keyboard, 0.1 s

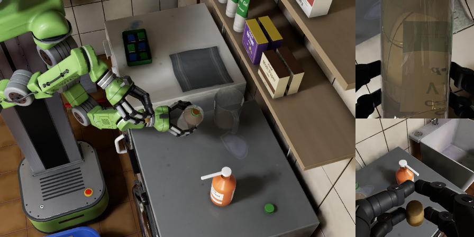R -91 1033 769, 73 58 -38, -46 0 -89, 0, tips 18 -6 146, 18 7 146, -18 17 147, -18 -18 147. L 56 1252 914, 94 28 21, -7 -42 91, 66, tips 19 42 146, 18 -41 146, -18 -39 146, -18 40 146. Camera 1449, 0 81 59, 100 -1 0

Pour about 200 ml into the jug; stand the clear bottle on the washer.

L> d8 r1 w22 i2 q2 x15
